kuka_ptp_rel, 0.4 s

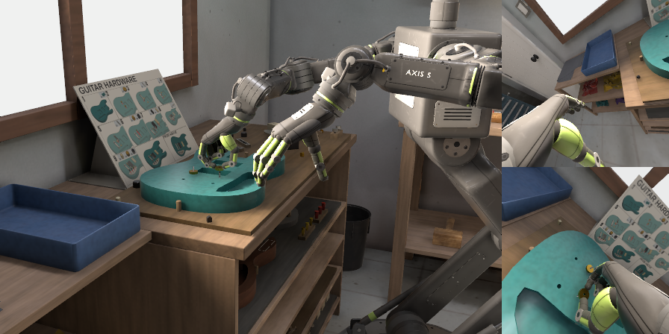R joints 76 2 -83 71 44 -93 90, 561 36 75, -10 3 -99, 91 -40 -10, 7, tips 18 31 107, 18 62 108, 7 45 64, -10 43 57, -22 41 52. L joints 68 93 -62 120 72 -65 38, 419 421 184, -1 1 -100, -99 -12 0, 96, tips 15 12 123, 21 -106 124, 4 -106 125, -13 -107 122, -28 -104 102. Torso joints 371. Base. Camera 520 1389 496, -3 -96 -29, -100 2 1

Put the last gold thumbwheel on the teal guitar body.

R: PTP_REL {A1 -0.44, A2 -0.14, A3 -0.18, A4 -0.51, A5 -0.34, A6 0.53, A7 -0.06}
R: GRIP(0.0)
L: PTP_REL {A1 -0.01, A2 -0.14, A3 0.00, A4 -0.12, A5 -0.03, A6 -0.05, A7 -0.02}
